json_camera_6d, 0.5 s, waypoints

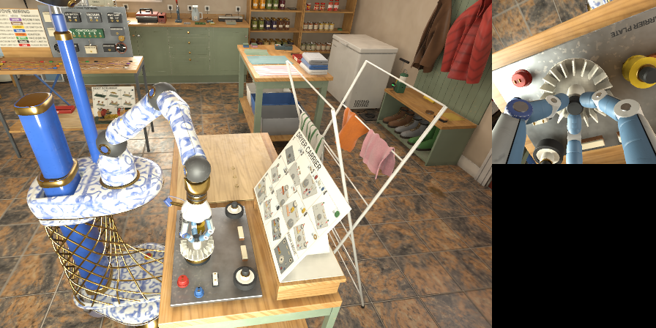R -159 229 960, -10 85 51, 66 -33 68, 18, tips 0 -16 145, 15 8 146, -15 9 145. Base. Camera 837, 4 -83 -56
{"arm": {"position": [-0.159, 0.229, 0.960], "rotation": [-0.744, -0.406, 0.530, 0.660, -0.328, 0.676], "gripper": 0.018, "thumb": [0.000, -0.016, 0.145], "index": [0.015, 0.008, 0.146], "middle": [-0.015, 0.009, 0.145]}, "base": [0.000, 0.000, 0.000]}

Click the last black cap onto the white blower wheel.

{"arm": {"position": [-0.159, 0.230, 0.961], "rotation": [-0.744, -0.408, 0.530, 0.661, -0.328, 0.675], "gripper": 0.024, "thumb": [0.000, -0.020, 0.146], "index": [0.018, 0.009, 0.145], "middle": [-0.017, 0.011, 0.145]}, "base": [0.000, 0.000, 0.000]}
